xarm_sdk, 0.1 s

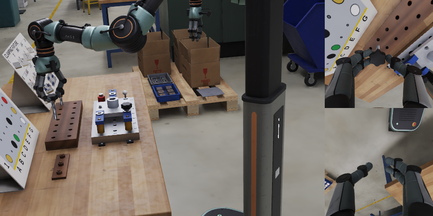R 371 -369 163, 0 0 -100, -8 100 0, 28, tips 0 -23 145, 12 22 146, -12 22 146. L 479 503 147, 0 0 -100, -23 -97 0, 30, tips 0 23 145, 12 -23 146, -12 -23 146. Base. Camera -706 1591 692, 51 -77 -37, -84 -53 -6
right.set_servo_cartesian([370.9, -369.5, 163.3, 179.8, -0.2, -175.6])
right.set_gripper_position(192)
right.move_thumb(0.0, -23.1, 145.1)
right.move_index(11.5, 22.3, 146.5)
right.move_middle(-11.5, 22.5, 146.4)
left.set_servo_cartesian([479.4, 502.7, 147.0, -179.8, 0.0, -13.0])
left.set_gripper_position(200)
left.move_thumb(0.0, 23.4, 145.0)
left.move_index(11.5, -23.0, 146.4)
left.move_middle(-11.5, -23.5, 146.3)
base.move(0.0, 0.0, 0.0)

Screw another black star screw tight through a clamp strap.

right.set_servo_cartesian([371.0, -369.5, 163.2, 179.8, -0.2, -175.6])
right.move_thumb(0.0, -23.2, 145.1)
right.move_index(11.5, 22.4, 146.4)
right.move_middle(-11.5, 22.6, 146.3)
left.set_servo_cartesian([466.4, 489.0, 150.8, -179.9, -0.4, -4.5])
left.set_gripper_position(102)
left.move_thumb(0.0, 13.0, 141.9)
left.move_index(11.5, -15.6, 144.0)
left.move_middle(-11.5, -15.5, 144.3)
base.move(-0.2, 0.0, 0.0)
